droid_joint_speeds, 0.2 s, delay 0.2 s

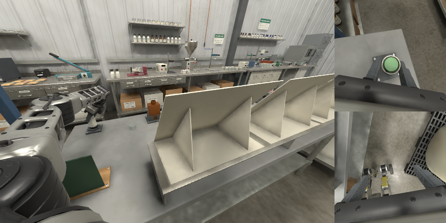R joints 135 53 -109 98 -61 104 -135, 401 -266 305, 0 0 -100, 0 -100 0, 110. L joints 85 76 -95 40 61 -82 92, 293 793 87, -32 49 -81, 83 55 0, 40. Torso joints 345. Base. Camera 113 56 447, 70 54 -47, 61 -79 0

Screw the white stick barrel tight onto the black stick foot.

[0.00, 0.00, 0.00, 0.00, 0.00, 0.00, 0.00, 0.00, -0.04, 0.39, 0.05, 0.60, -0.04, 0.32, -0.38, 0.72, 0.000, 0.000, 0.000, 0.00]
